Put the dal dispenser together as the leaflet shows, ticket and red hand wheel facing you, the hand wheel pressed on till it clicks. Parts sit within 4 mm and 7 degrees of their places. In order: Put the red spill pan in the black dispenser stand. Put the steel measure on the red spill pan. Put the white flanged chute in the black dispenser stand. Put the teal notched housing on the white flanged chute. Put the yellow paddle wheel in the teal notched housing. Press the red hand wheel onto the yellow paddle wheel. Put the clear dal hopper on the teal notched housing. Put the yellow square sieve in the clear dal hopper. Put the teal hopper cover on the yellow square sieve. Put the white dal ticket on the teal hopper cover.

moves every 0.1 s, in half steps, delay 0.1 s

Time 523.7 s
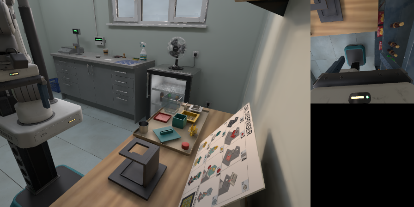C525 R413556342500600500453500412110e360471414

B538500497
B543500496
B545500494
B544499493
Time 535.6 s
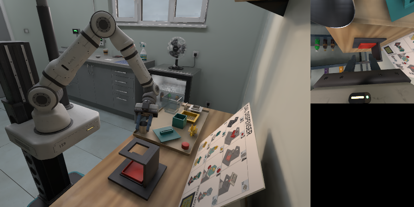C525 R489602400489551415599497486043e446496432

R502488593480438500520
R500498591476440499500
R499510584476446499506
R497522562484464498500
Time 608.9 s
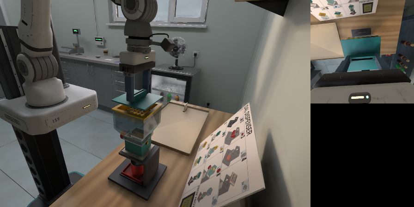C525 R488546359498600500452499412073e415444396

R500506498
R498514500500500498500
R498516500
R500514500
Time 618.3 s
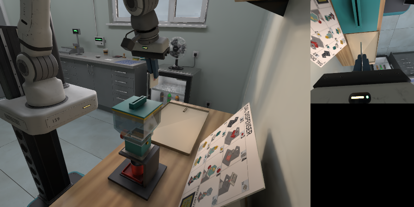C525 R499536379518593534412499548003e413443398

R453496402
R464508428
R477516453
R491512477
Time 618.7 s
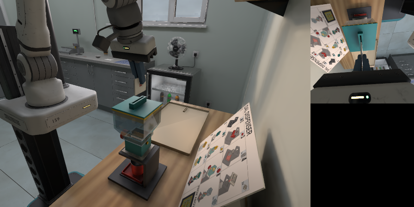C525 R489536361517593533412499548003e410443392

R497504492500500500500
hold
hold
R500508502
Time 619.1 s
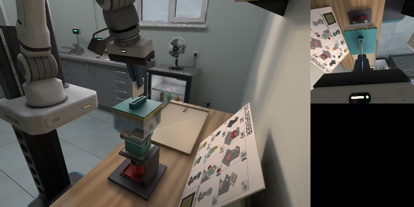C525 R488537359517593533412499548003e411444390

R500516502500502498500
R500516502
R500514500
R500514500
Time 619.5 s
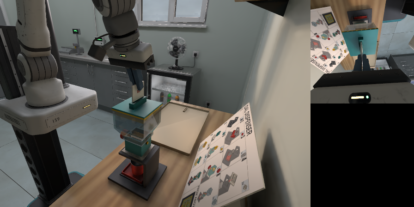C525 R488540360518593533412499548003e411444390

R500516500
R500518500
R500518500
R500512500
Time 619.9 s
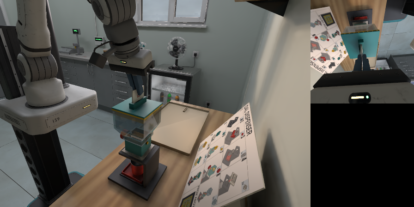C525 R489544360518593533412499548003e412445389

hold
hold
R500502500500500500511
hold
hold
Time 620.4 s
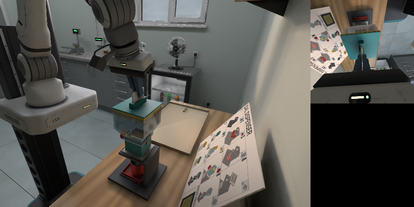C525 R489545359518593533412500548003e413445389

hold
R500488502
R500472500
R498452500
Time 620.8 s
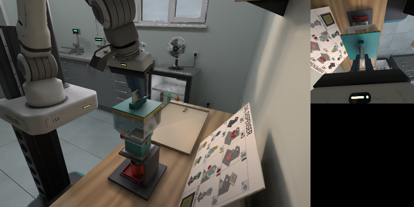C525 R489544360518593533412499548014e413445389

R498436500
R487440507500500500513
R468462517
R453480525500500502526
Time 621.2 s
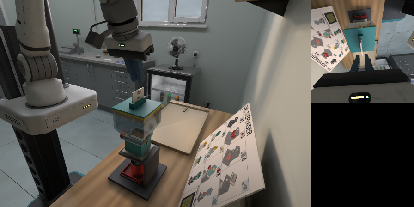C525 R487531361518593533412500548014e406441394

R447484528
R447488528500500500529
R449488526
R449488526500500500524
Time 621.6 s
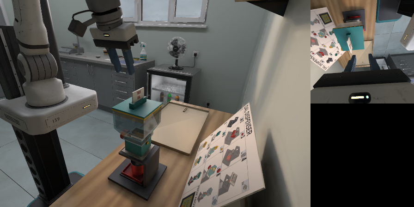C525 R477529366518593533413500549043e398439399

R447488528
R451490525500498500515
R459492522
R472494513
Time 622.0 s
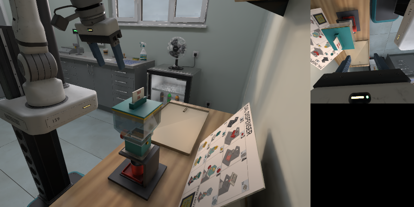C525 R464526372518593533412500548076e386436408

hold
R498500502
hold
hold
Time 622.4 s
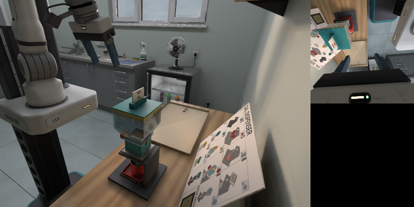C525 R462526373518593533412500548076e385436409

hold
hold
hold
hold
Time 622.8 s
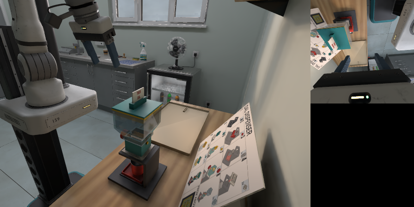C525 R462526373518593533412500548076e385436409

hold
hold
hold
hold
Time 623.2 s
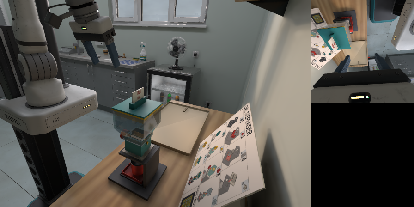C525 R462526373518593533412500548076e385436409

done
